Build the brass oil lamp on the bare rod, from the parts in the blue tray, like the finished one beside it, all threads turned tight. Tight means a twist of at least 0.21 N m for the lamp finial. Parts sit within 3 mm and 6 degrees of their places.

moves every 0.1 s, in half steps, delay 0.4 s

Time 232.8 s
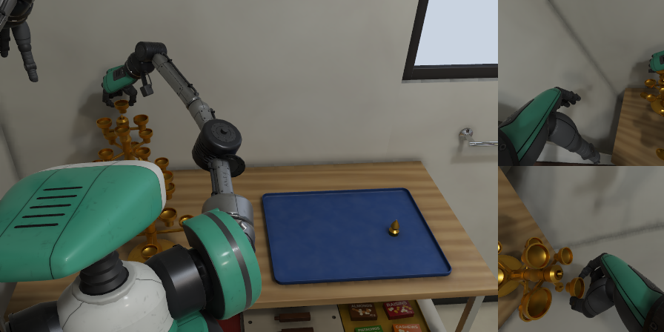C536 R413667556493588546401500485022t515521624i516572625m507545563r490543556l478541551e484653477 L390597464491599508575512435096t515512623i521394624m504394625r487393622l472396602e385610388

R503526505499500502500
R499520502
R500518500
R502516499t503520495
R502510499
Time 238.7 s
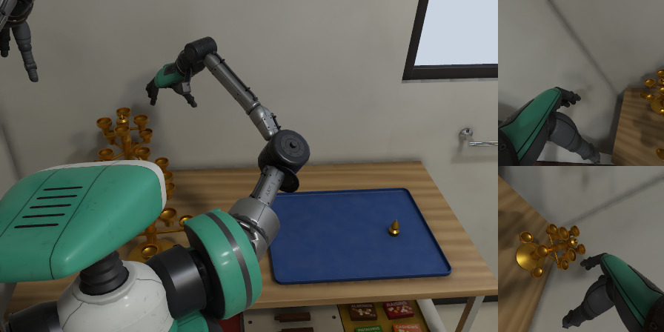C536 R455659544508592538403499524096t515492624i524604625m506605625r490540566l479539559e521656471 L390597464491599508575512435096t515512623i521394624m504394625r487393622l472396602e385610388

R605536472493528504500t500507500i500489500m500488500
R602544473493528504500t500505500i500489500m500489500
R602546473493528504500t500503500i500495500m500495500
R600546473493528504500i500496500m500496500
R601546471493526504500t500504500
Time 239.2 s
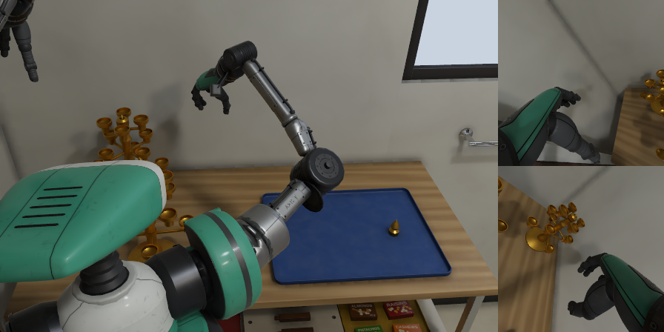C536 R483661536515595528413499549055t515514624i524585626m506584625r490540566l479539559e539661461 L390597464491599508575512435096t515512623i521394624m504394625r487393622l472396602e385610388

R603546471493526504500t501500500e542528433
R602548473495528505500t500499500
R602548473495528505500t500499500
R602548473495528505500
R602546473495528505500
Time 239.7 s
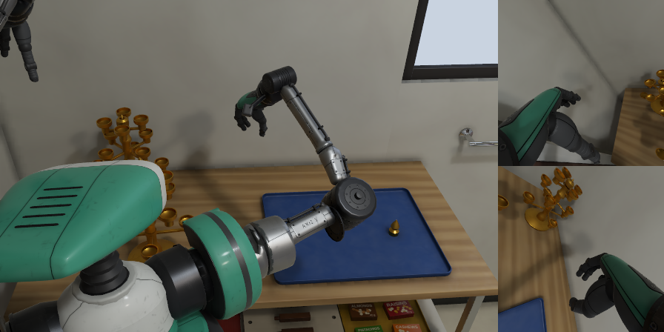C536 R510674528516597518427499569041t515519624i524576626m506575625r490540566l479539559e554668443 L390597464491599508575512435096t515512623i521394624m504394625r487393622l472396602e385610388

R603546471495528505500e515522442
R603546471497528505500
R602546473496528507500
R603550471496528507500
R602548473498526506500
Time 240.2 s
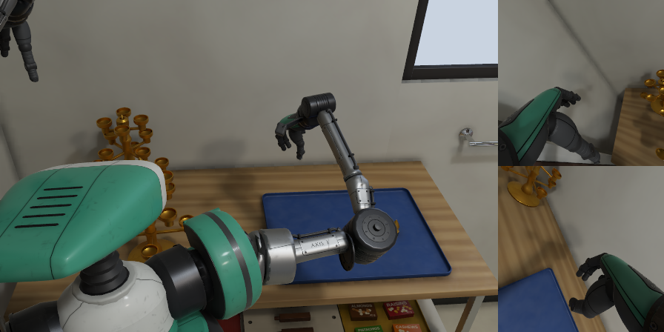C536 R536687520515598510447499585042t515518624i524575626m506575625r490540566l479539559e562674425 L390597464491599508575512435096t515512623i521394624m504394625r487393622l472396602e385610388

R603546471498526506500e500518459
R605546472498528506500e499518471
R605546472498528508500
R602548473498528506500
R603548471498528506500
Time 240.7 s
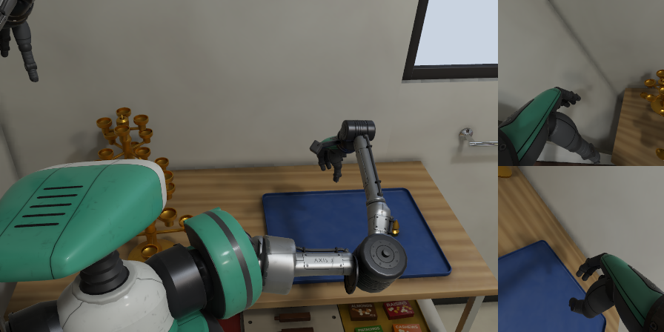C536 R563699513510599504469499595042t515518624i524575626m506575625r490540566l479539559e564678411 L390597464491599508575512435096t515512623i521394624m504394625r487393622l472396602e384609388

R603548471498528506500
R600548473500526506500
R593548475500524506500
R569544481501520504500
R542536488499512502500
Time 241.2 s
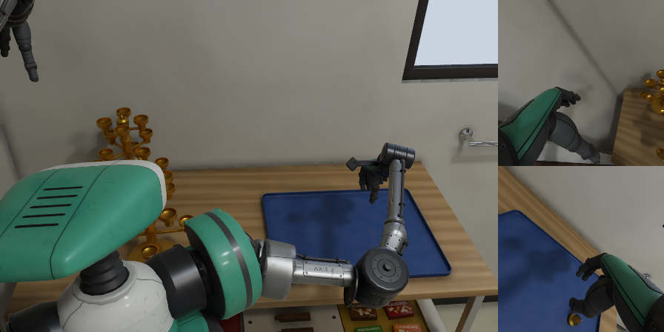C536 R589712505503600501494500600042t515518624i524575626m506575625r490540566l479539559e563682405 L390597464491599508575512435096t515512623i521394624m504394625r487393622l472396602e385609388

R518520494500506500500
R504506499
Re498506499
hold
hold
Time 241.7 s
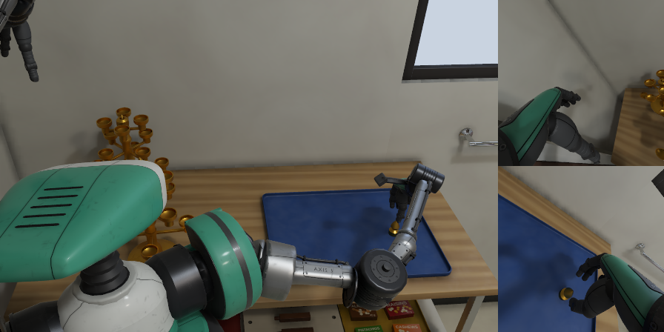C536 R607724500499600500511500599042t515518624i524575626m506575625r490540566l479539559e563684405 L390597464491599508575512435096t515512623i521394624m504394625r487393622l472396602e385609388

R499514498
R499530498
R499538498
R499540498
R500540500
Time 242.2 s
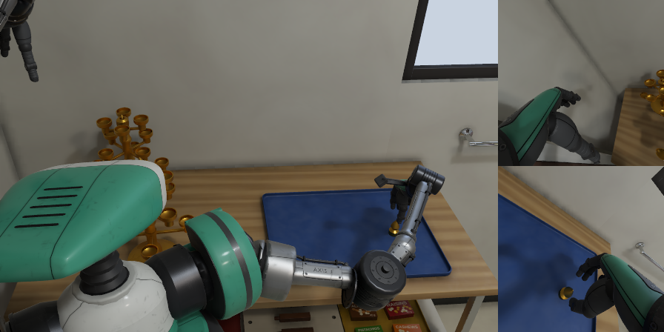C536 R607724500499600501511500599042t515518624i524575626m506575625r490540566l479539559e563684406 L390597464491599508575512435096t515512623i521394624m504394625r487393622l472396602e385609388

R500540500t500503500i500496500m500497500
R500538500t500508500i500491500m500492500
R501532498t500512500i500487500m500488500
R500518500t500511500i500494500m500489500
Rt500504500i500494500m500495500
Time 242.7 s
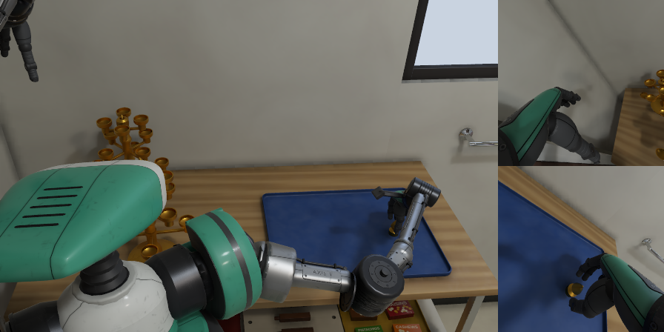C536 R607734500499600500511500599042t515518624i524575626m506575625r490540566l479539559e562687405 L390597464491599508575512435096t515512623i521394624m504394625r487393622l472396602e385609388

Rt500503499i500497499m500499499
Rt501511496i499494498m500496497r500501498l500500498
Rt501519494i499492497m500492496r500500497
Rt501519494i499491497m500491496l501500497
Rt501519494i499490497m500490497r500500497
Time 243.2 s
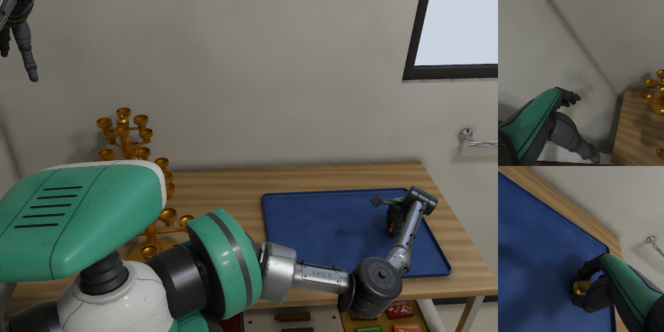C536 R607740500499600500511500599022t515527625i524563626m506565626r490540566l479539559e562689405 L390597464491599508575512435096t515512623i521394624m504394625r487393622l472396602e385609388

Ri498491497r500500497l501501498
Rl500500498
Rm499490496r499500497l500500498
Rt501513497i499494499m499493498l500500498
R500494500r500501497l500501498
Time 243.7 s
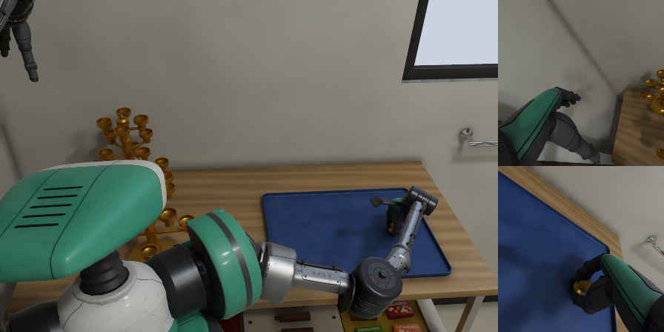C536 R607740500499600500511500599019t515529624i524562625m507564625r491540562l479539556e562689405 L390597464491599508575512435096t515512623i521394624m504394625r487393622l472396602e385609388

R498488499i499494498m500493497l500501498
R491476502501498498500r500501498
R481462503501496498500
R452448510500490500500r499501499l500501499
R423442517499484502500t502515495i499493498m499492497e501492488
R404444520500482500500t502517495i499492498m499491497r500502499e501494488
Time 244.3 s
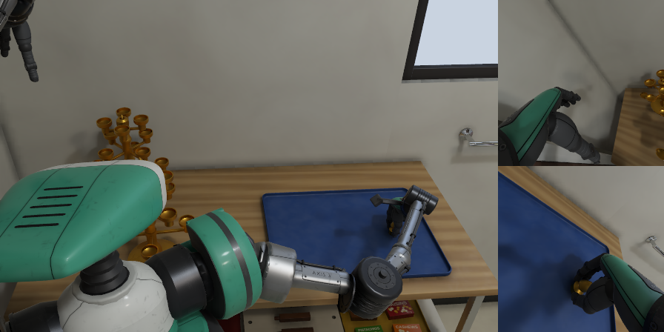C536 R607739500499600500511500599020t515528624i524562626m506564626r490541558l479541552e562689405 L390597464491599508575512435096t515512623i521394624m504394625r487393622l472396602e385609388

R397448521500480500500t502519494i499491497m500490496e502494494
R395448522499480502500e503490505
R395450522499480502500i498491497
R394450524499480502500
R394452524499478502500
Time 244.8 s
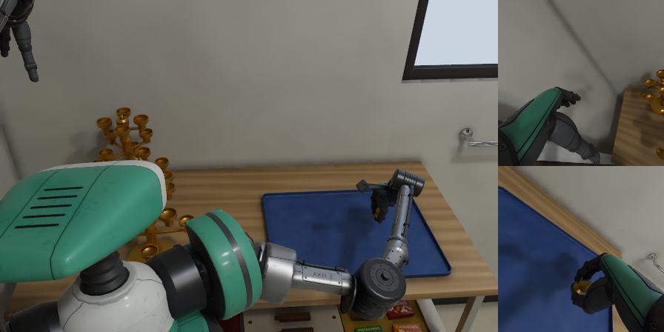C536 R592727503500600501502499600020t516529624i524562625m506564625r490542556l478542551e562687402 L390597464491599508575512435096t515512623i521394624m504394625r487393622l472396602e385610388

R394452524499478502500
R395452522500480500500e501490535
R395450522500480500500e501490542
R397448523499480502500e498488547
R397450523499480502500e498484553
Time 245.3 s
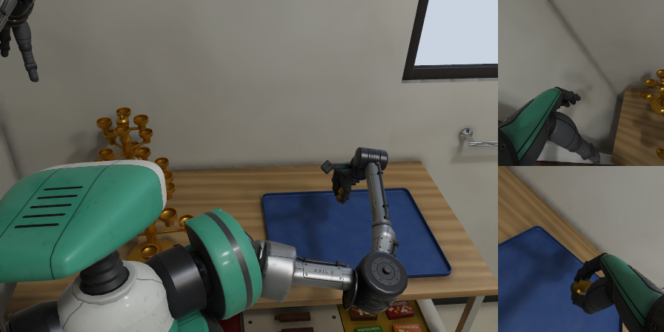C536 R568715508499600500485500599019t516529624i524562625m507564625r490543556l478542551e563683405 L390597464491599508575512435096t515512623i521394624m504394625r487393622l472396602e385609388

R396450525500480500500
R395452522500478500500
R395450522499480502500
R397450523499480502500
R397450523500480500500
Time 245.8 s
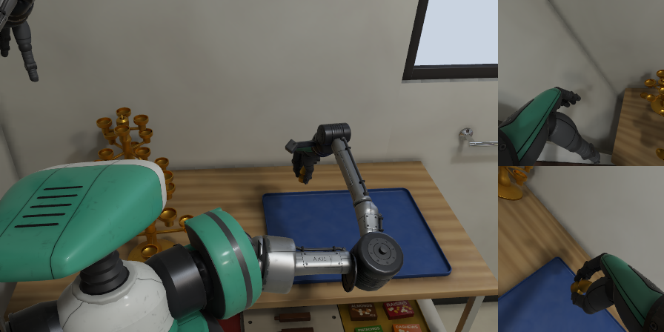C536 R539701515499600500466499594019t516529624i524562625m507564625r490543556l478542551e563680416 L390597464491599508575512435096t515512623i521394624m504394625r487393622l472396602e385609388

R396450525502480501500
R395450522501480502500
R395452522499480502500
R395452522500480500500
R394454524500480500500
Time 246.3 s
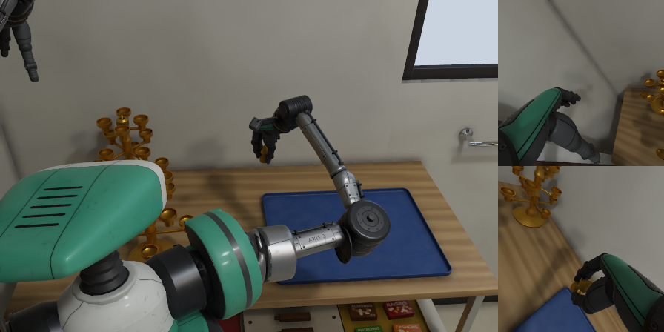C536 R512688522499600500449500586019t516529624i524562625m507564625r490543556l478542551e559673433 L390597464491599508575512435096t515512623i521394624m504394625r487393622l472396602e385609388

R393456523502478501500
R393460523502478501500e434466561
R393464523502480501500e429464556
R391466523499480502500e424462552
R391472523499478502500
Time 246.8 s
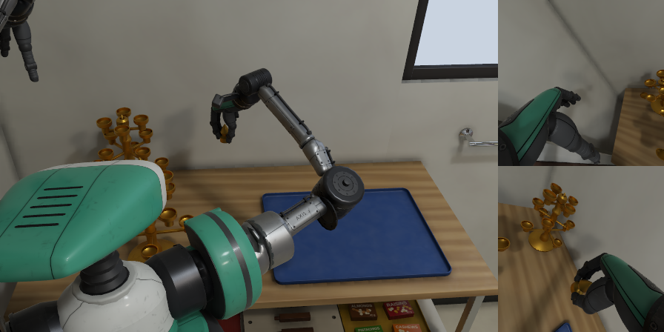C536 R484676528499600499434500575019t516529624i524562625m507564625r490543556l478542551e548665452 L390597464491599508575512435096t515512623i521394624m504394625r487393622l472396602e385609388

R388474524502478501500
R388478526502478501500
R388478524502478501500
R388482524502478501500
R390484525502480501500
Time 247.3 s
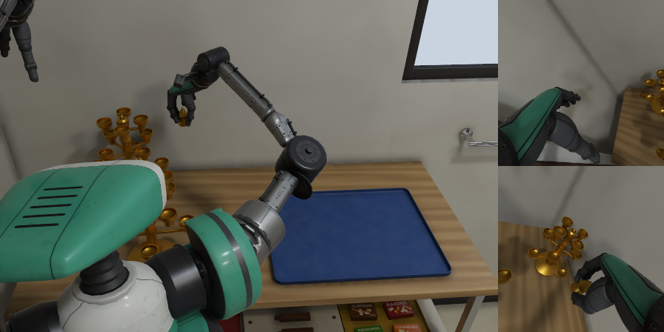C536 R456667534499600499421500561019t516529624i524562625m507564625r490543556l478542551e528656468 L390597464491599508575512435096t515512623i521394624m504394625r487393622l472396602e385609388

R396488525502480501500
R419500518501484502500
R446510511501490502500
R478510507
R495502503
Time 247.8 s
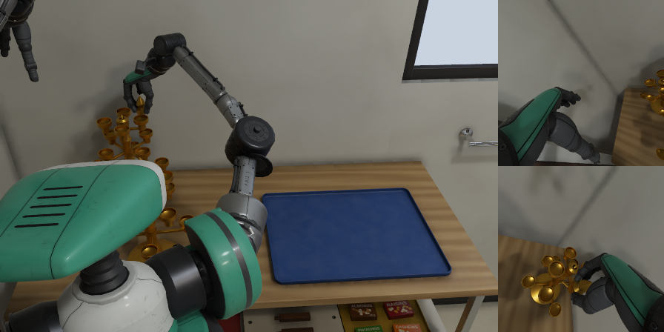C536 R427662541499600499410500544019t516529624i524562625m507564625r490543556l478542551e499649476 L390597464491599508575512435096t515512623i521394624m504394625r487393622l472396602e385609388

hold
hold
R502506501502500501500
R504514501503500503500e527506507
R504516501503500503500
